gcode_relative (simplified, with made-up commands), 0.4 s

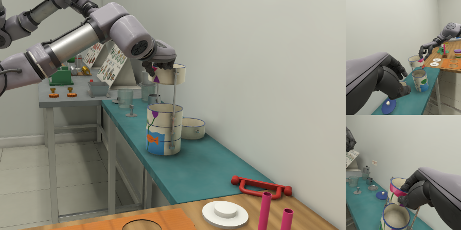R 477 -124 258, 19 57 -80, 80 38 46, 0, tips 15 39 124, 21 54 125, 5 51 125, -12 43 56, -28 40 51. L 399 161 325, 3 -53 -85, -73 56 -38, 25, tips 15 -27 124, 22 -67 126, 5 -67 125, -11 -40 66, -27 -37 59. Base. Camera 160 -1050 414, 37 89 -28, 93 -37 5

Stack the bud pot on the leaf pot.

T1 G91 G1 X-0.3 Y0.5 Z-5.7 A0.0 B0.0 C0.0 S0.1
T2 G91 G1 X0.0 Y0.0 Z0.0 A0.0 B0.0 C0.0 S24.9
